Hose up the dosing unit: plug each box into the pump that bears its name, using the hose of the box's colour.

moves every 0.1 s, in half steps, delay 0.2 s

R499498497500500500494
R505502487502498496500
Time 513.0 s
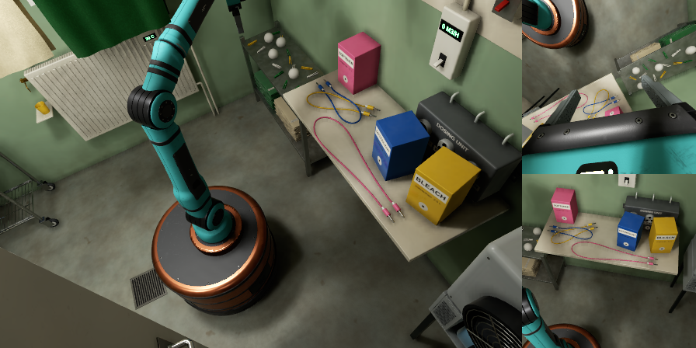C554 R446677555500600500486500599110

R519512471503496493488
R535520450505494487500
R548528433507492483487
R560536421507490479500
R566542411508490475487
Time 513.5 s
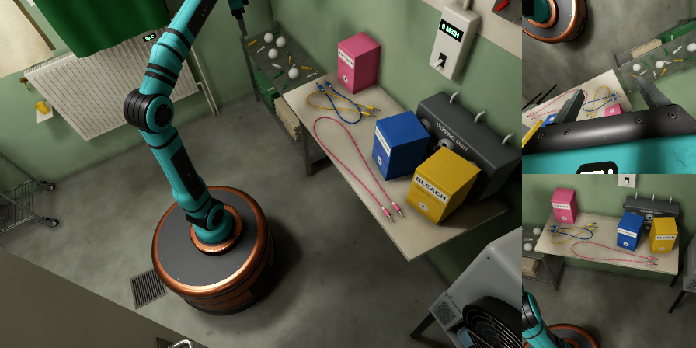C554 R450680550505600502483499599083

R572546402509488473500
R575548400509488473487
R575548400509488473500
R575548400509488473487
R574548397509488473500
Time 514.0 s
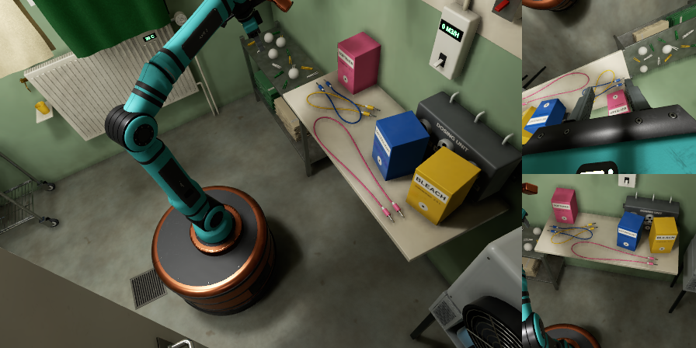C554 R465690531521597510474496597055

R574548397509490473487
R574548399509490473500
R574548399509490473486
R572550398511490474500
R572550398510492476493
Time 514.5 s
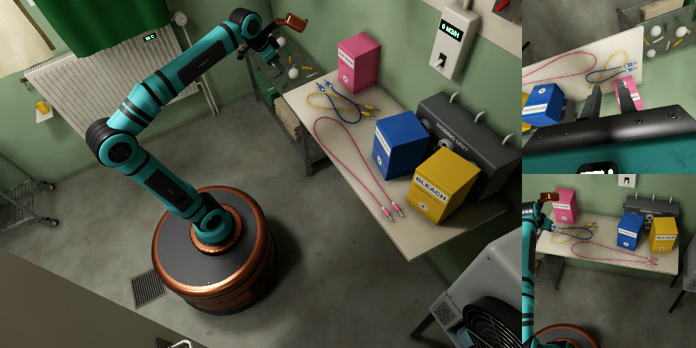C554 R482701509538591519465495594018

R571550400510494476500
R573550401508494475500
R571552400508494475500
R571554400508496477500
R571554400508498475500
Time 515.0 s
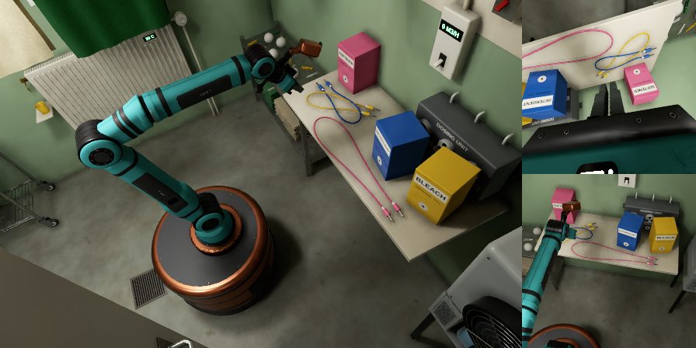C554 R498712488551581529458494591006

R572552398508500475504
R572552398508502475504
R574552399508504475497
R574554399508506475500
R574554399509508473500
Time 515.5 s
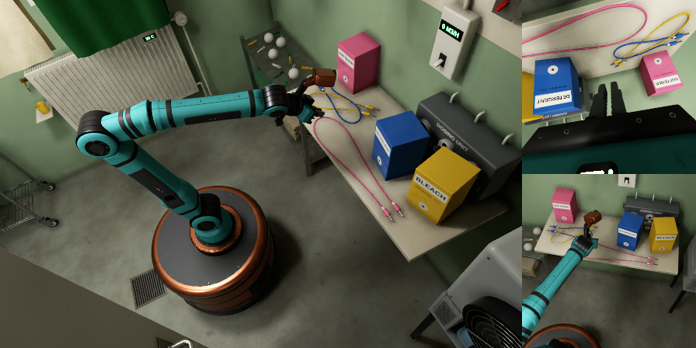C554 R514724466564568535456496590005

R574552399507510473500
R574552397507514473500
R574550397507516475500
R574550397507518475500
R573548401507518475500
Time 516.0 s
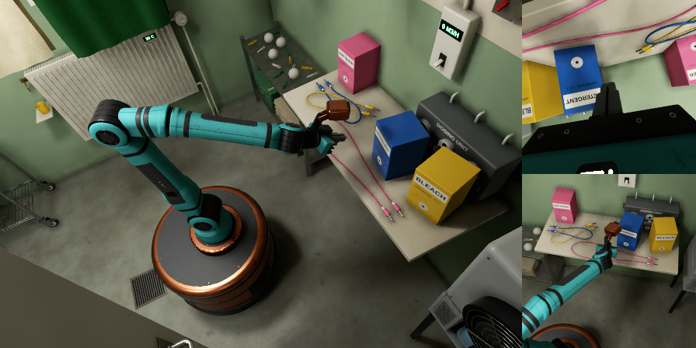C554 R530736444578552534461498592002

R569546405505520474500
R560540415504518476500
R554536425503518477500
R544528438503516482500
R536522452502514486500
